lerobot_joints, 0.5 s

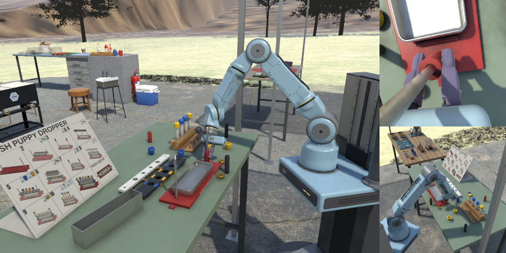R joints 38 38 14 116 44 39 40, 527 -123 55, 34 47 -82, 82 -58 0, 20. Torso joints 514. Camera 799 1012 596, -17 -93 -33, -98 19 -2
{"j1.pos": 38.2, "j2.pos": 38.1, "j3.pos": 13.5, "j4.pos": 116.1, "j5.pos": 44.0, "j6.pos": 39.0, "j7.pos": 39.7, "grip.pos": 27, "t1.pos": 513.6}

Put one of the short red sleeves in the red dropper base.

{"j1.pos": 38.2, "j2.pos": 38.1, "j3.pos": 13.6, "j4.pos": 116.2, "j5.pos": 44.1, "j6.pos": 39.0, "j7.pos": 39.6, "grip.pos": 44, "t1.pos": 513.6}
